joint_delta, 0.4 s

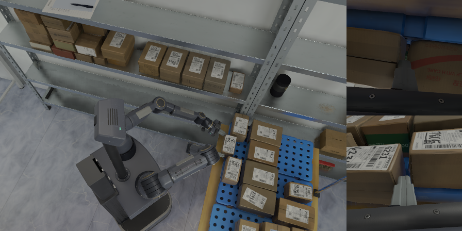R joints 6 77 11 98 41 -88 157, 580 -241 845, 71 -62 -33, -67 -74 -6, 0. L joints 8 100 47 44 18 21 -106, 700 -146 846, 43 -84 -33, 88 47 -5, 0. Torso joints 576. Base. Camera -111 -553 2583, 31 38 -87, 80 -60 2

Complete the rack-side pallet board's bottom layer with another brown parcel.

R506493498519485503511501 L490500484467497543520501 B500500500
